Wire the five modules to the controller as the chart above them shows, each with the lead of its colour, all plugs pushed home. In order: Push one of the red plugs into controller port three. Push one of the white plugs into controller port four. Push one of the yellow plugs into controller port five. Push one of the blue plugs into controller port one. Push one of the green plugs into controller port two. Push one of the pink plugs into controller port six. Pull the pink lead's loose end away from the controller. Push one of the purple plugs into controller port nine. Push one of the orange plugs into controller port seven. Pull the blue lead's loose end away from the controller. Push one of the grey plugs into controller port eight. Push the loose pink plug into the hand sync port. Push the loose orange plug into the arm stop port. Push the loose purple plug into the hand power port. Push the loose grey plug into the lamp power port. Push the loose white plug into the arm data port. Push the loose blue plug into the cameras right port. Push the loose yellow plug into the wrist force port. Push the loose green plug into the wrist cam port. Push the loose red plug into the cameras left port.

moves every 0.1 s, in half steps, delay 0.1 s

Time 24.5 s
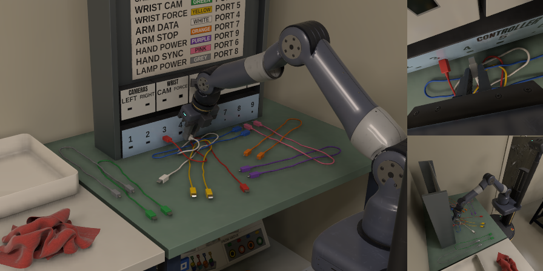C524 R493689679471589534578501563014e562595607

hold
hold
R499498504500502500500
R493498508
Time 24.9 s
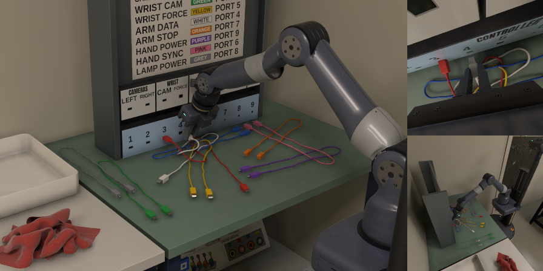C524 R493689679471589534578501563014e562595607

R492500512
R492498512
R494498511
R495500509
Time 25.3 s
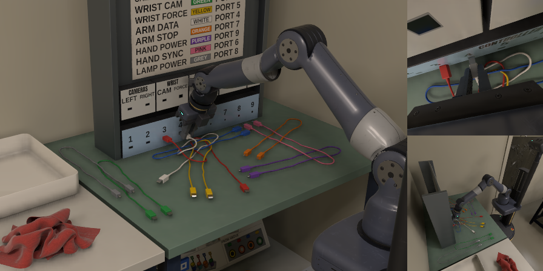C524 R491689681472589534578501562014e561598608

R492498510
R491498514
R491500514
R490500516
